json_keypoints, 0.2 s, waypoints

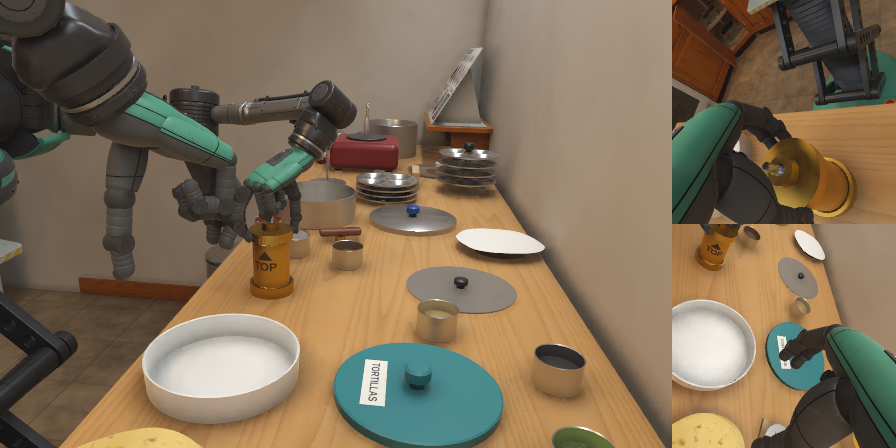R 528 -248 224, 0 -1 -100, 52 86 -1, 80, tips 15 -1 124, 24 95 125, 6 95 125, -10 40 66, -21 39 59. L 511 140 108, 1 -1 -100, 83 56 0, 64, tips 15 -6 124, 24 -84 125, 6 -85 125, -10 -43 56, -22 -42 51. Base. Camera 712 -647 384, -11 94 -31, 99 12 2
{"right": {"points": [528.7, -247.6, 344.1, 502.2, -291.3, 224.5, 554.1, -205.5, 223.7], "thumb": [15.0, -0.6, 124.4], "index": [23.7, 94.6, 125.3], "middle": [6.4, 94.6, 125.2], "ring": [-10.1, 40.3, 66.0], "little": [-21.1, 39.3, 59.4]}, "left": {"points": [510.2, 140.9, 228.1, 545.8, 163.4, 108.2, 476.4, 116.3, 108.1], "thumb": [14.8, -5.7, 124.1], "index": [24.0, -84.2, 125.1], "middle": [6.0, -84.8, 124.9], "ring": [-9.8, -43.2, 55.6], "little": [-22.0, -41.6, 50.6]}, "base": [0.0, 0.0, 0.000]}

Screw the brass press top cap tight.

{"right": {"points": [528.6, -247.2, 344.2, 502.0, -290.9, 224.7, 554.0, -205.0, 223.8], "thumb": [14.3, -0.8, 124.6], "index": [23.9, 94.9, 125.2], "ring": [-10.1, 40.6, 65.7], "little": [-21.2, 39.0, 59.4]}, "left": {"points": [509.7, 140.4, 225.0, 540.3, 155.7, 105.0, 478.8, 125.0, 105.1], "thumb": [17.4, -31.4, 121.6], "index": [22.9, -72.1, 124.3], "middle": [6.3, -73.5, 123.2], "ring": [-9.9, -43.5, 55.5], "little": [-21.6, -41.6, 50.5]}, "base": [0.0, 0.2, 0.000]}
